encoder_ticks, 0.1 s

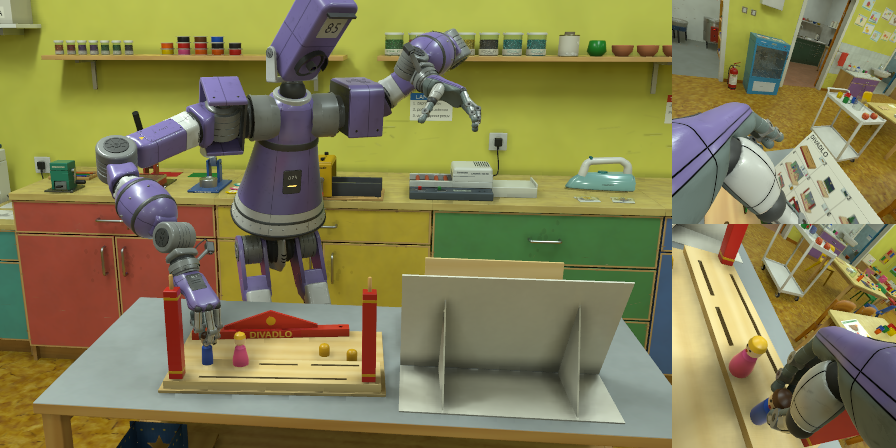R joints 84 66 -91 91 -117 29 -160, 521 -330 87, 1 -2 -100, 95 31 0, 17, tips 15 29 124, 24 61 126, 7 60 126, -10 40 64. L joints 15 121 28 135 67 -64 146, 477 245 513, 64 -40 -65, -53 -85 0, 96, tips 15 12 123, 21 -106 124, 4 -106 125, -13 -107 122. Torso joints 474. Base. Camera 1876 -527 704, -91 33 -27, 34 94 0
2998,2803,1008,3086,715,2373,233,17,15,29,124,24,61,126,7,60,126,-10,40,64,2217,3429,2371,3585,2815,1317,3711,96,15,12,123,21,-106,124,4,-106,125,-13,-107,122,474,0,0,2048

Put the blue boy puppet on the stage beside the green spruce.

3005,2809,1012,3096,721,2383,229,2,16,37,122,23,56,125,6,56,124,-10,40,61,2217,3429,2370,3586,2815,1317,3711,96,15,12,123,21,-106,124,4,-106,125,-13,-107,122,474,0,0,2048
